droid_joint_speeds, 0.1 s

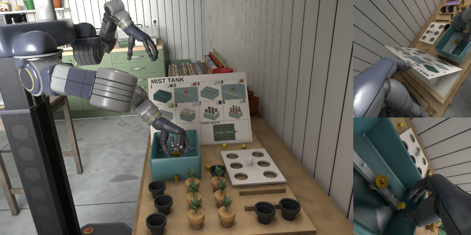R joints 34 87 -116 117 35 -86 84, 435 -164 91, 3 -38 -92, 100 8 0, 21, tips 15 29 124, 24 65 126, 7 66 125, -10 41 62, -22 40 55. L joints 87 94 -36 130 114 -93 29, 300 227 361, 0 0 -100, -92 40 0, 96, tips 15 12 123, 21 -106 124, 4 -106 125, -13 -107 122, -28 -104 102. Torso joints 561. Base. Camera 477 -1002 560, -3 93 -37, 100 1 -6

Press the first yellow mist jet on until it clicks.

[0.63, 0.05, 0.26, 0.03, 0.18, 0.79, -0.26, 0.78, 0.000, 0.000, 0.000, 0.000, 0.000, 0.000, 0.000, 0.000, 0.000, 0.001, -0.003, 0.010, 0.000, 0.000, 0.000, 0.00, -0.01, -0.01, -0.01, -0.01, 0.00, -0.01, 0.00, 0.000, 0.000, 0.000, 0.000, 0.000, 0.000, 0.000, 0.000, 0.000, 0.000, 0.000, 0.000, 0.000, 0.000, 0.000, -0.001, 0.000, 0.000, 0.00]
